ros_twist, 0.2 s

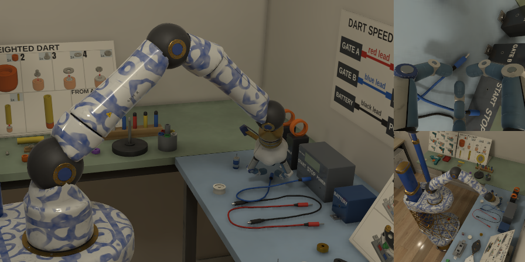R 671 118 33, 36 42 -83, 93 -24 28, 24, tips 0 -20 133, 17 10 132, -17 10 132. Base. Camera -169 -1089 722, 42 83 -37, 90 -44 3

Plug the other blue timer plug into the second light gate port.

twist: {linear: {x: 0.026, y: 0.021, z: -0.056}, angular: {x: 0.00, y: 0.00, z: 0.05}}
gripper: {position: 0.024}
thumb: {thumb_x: 0.000, thumb_y: 0.000, thumb_z: 0.000}
index: {index_x: 0.000, index_y: 0.000, index_z: 0.000}
middle: {middle_x: 0.000, middle_y: 0.000, middle_z: 0.000}
cmd_vel: {linear: {x: 0.000, y: 0.000}, angular: {z: 0.00}}
